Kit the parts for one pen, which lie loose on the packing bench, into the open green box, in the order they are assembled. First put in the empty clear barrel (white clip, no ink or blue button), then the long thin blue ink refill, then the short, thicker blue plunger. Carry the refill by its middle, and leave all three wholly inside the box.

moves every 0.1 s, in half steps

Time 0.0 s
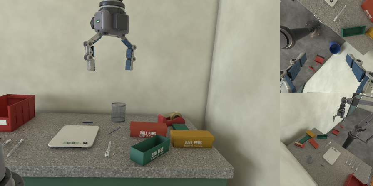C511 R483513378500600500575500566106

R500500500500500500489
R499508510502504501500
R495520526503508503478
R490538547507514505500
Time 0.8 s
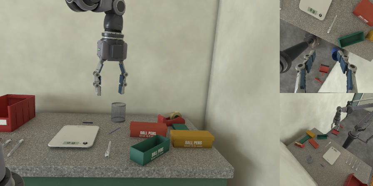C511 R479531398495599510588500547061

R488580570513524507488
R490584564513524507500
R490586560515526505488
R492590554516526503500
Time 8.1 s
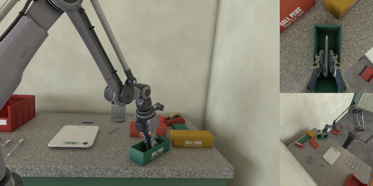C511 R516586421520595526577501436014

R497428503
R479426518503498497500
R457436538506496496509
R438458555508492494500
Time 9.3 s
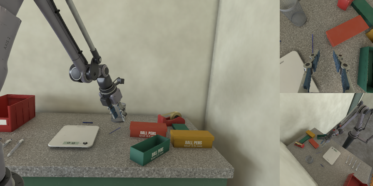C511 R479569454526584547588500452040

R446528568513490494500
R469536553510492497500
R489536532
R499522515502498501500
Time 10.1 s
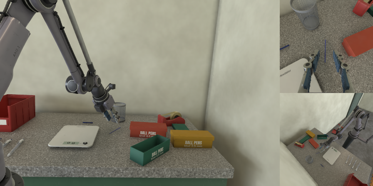C511 R471577466525580555590501457040

R500532513500500500468
R505550523
R509558529
R508548524
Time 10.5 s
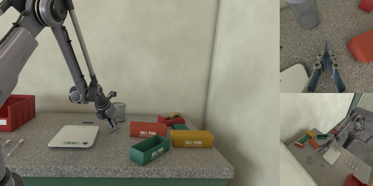C511 R472588472525580555590501457006

R505532515
R504518506
R502508501
hold
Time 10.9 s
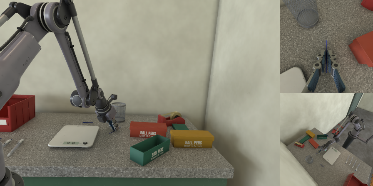C511 R473590473525580555590501457006

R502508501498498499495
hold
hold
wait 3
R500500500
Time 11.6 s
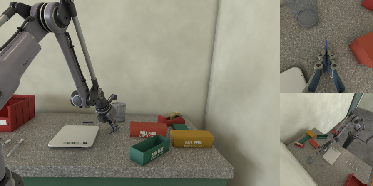C511 R473591473525580555591501458001

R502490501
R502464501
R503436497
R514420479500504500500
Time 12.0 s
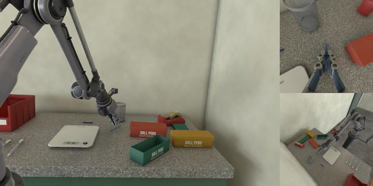C511 R473581472525580554591500458002

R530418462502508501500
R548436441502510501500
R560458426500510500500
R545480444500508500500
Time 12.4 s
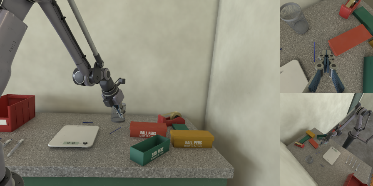C511 R484569459528581552587501451000

R519496477
hold
hold
R482504504503498499520
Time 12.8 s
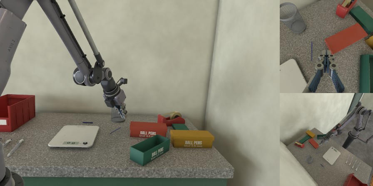C511 R485569458529580552587501451000

R461508510505494498540
R440518519506492496500
R429528526508490496500
R444532527508492496500
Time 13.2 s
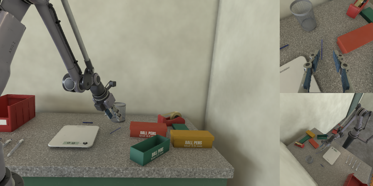C511 R472574462528577558590501456040

R471530524505494498500
R489520513
R497508503
hold
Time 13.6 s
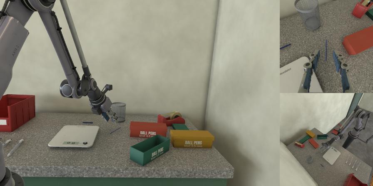C511 R469577465527575560591501458040

hold
R504514508500500500474
R509530518500500500468
R515548529
R518558534
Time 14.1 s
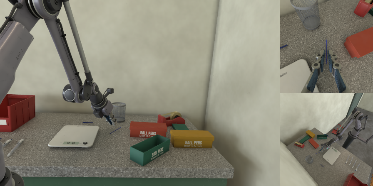C511 R471583468527575560591501458005

R514550528
R507534517
R504518508
R501508503
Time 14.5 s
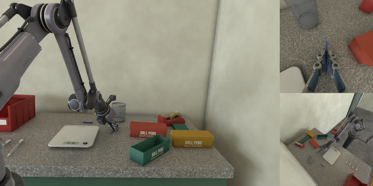C511 R473590472527575560591501458006

hold
R501508503498500499495
hold
hold
hold
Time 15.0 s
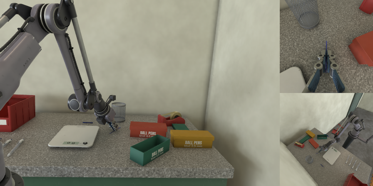C511 R473591472527575560591501458001

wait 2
R504502499
R504492499
R502466501
R501438496
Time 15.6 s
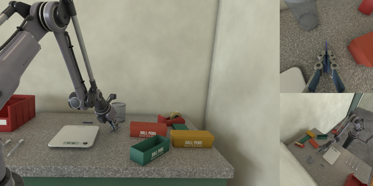C511 R473588473527576559591500458001

R513420481499502502500
R530416464499506502500
R546434442499510502500
R560456426498512499500
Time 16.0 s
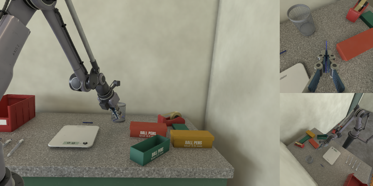C511 R479571465529577557589501454001

R567476417498512499500
R568490416497512501500
R568498416497512501500
R568500414497512501500
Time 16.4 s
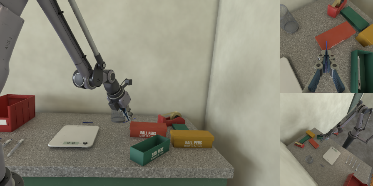C511 R493568447533578554585501447001

R568502414497514501500
R568502416496514501500
R565504417495512502500
R562510420497510503500
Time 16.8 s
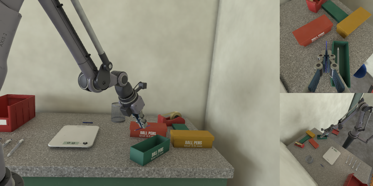C511 R508569429536580549579501439001

R547518438497508501500
R530522462498506499500
R515514482
hold
